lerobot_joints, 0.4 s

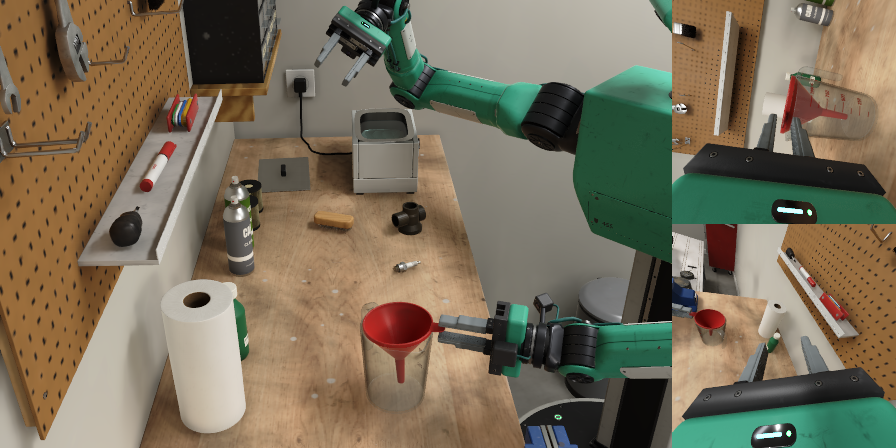R joints 137 100 -89 121 -84 70 -22, 461 -493 463, 89 21 -40, 41 -75 53, 50. L joints 95 24 -121 107 -56 -35 -122, 604 -104 158, 47 -88 0, 0 -1 -100, 22. Torso joints 637. Camera 1367 448 906, -59 -62 -51, -71 70 -3
{"right_j1.pos": 137.4, "right_j2.pos": 99.6, "right_j3.pos": -88.8, "right_j4.pos": 120.5, "right_j5.pos": -84.4, "right_j6.pos": 69.6, "right_j7.pos": -22.3, "right_grip.pos": 45, "left_j1.pos": 94.9, "left_j2.pos": 24.3, "left_j3.pos": -120.8, "left_j4.pos": 107.0, "left_j5.pos": -56.5, "left_j6.pos": -35.2, "left_j7.pos": -122.2, "left_grip.pos": 20, "t1.pos": 637.1}

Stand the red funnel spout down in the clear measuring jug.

{"right_j1.pos": 137.5, "right_j2.pos": 99.6, "right_j3.pos": -88.7, "right_j4.pos": 120.6, "right_j5.pos": -84.5, "right_j6.pos": 69.6, "right_j7.pos": -22.2, "right_grip.pos": 45, "left_j1.pos": 95.9, "left_j2.pos": 29.6, "left_j3.pos": -121.8, "left_j4.pos": 112.2, "left_j5.pos": -57.9, "left_j6.pos": -35.1, "left_j7.pos": -122.9, "left_grip.pos": 56, "t1.pos": 637.2}
